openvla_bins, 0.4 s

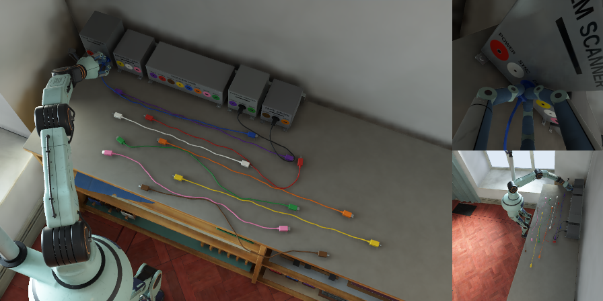R -501 -368 1990, 39 -42 82, 90 -2 -43, 6, tips 0 -15 144, 2 2 140, -13 9 144. Base. Camera 2512, 0 -43 -90

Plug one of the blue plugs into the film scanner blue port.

127 127 128 128 128 128 26 128 128 128 129 129 130 128 128 128 128 128 128
